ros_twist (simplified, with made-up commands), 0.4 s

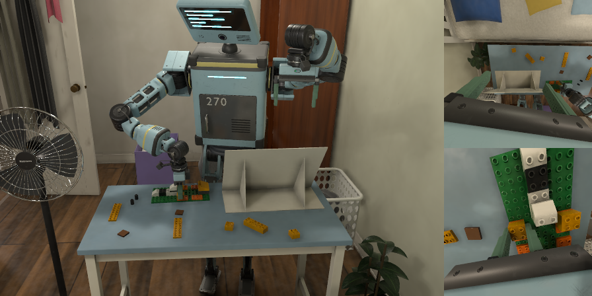R 343 -171 30, 0 0 -100, -97 -25 0, 31. L 530 281 512, 0 0 -100, 0 -100 0, 110. Base. Camera 1725 229 828, -92 -14 -38, -15 99 0

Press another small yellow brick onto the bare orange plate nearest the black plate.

right_twist: {linear: {x: 0.000, y: 0.000, z: -0.012}, angular: {x: 0.00, y: 0.00, z: 0.00}}
right_gripper: {position: 0.000}
left_twist: {linear: {x: 0.000, y: 0.000, z: 0.000}, angular: {x: 0.00, y: 0.00, z: 0.00}}
left_gripper: {position: 0.110}
cmd_vel: {linear: {x: 0.000, y: 0.000}, angular: {z: 0.000}}
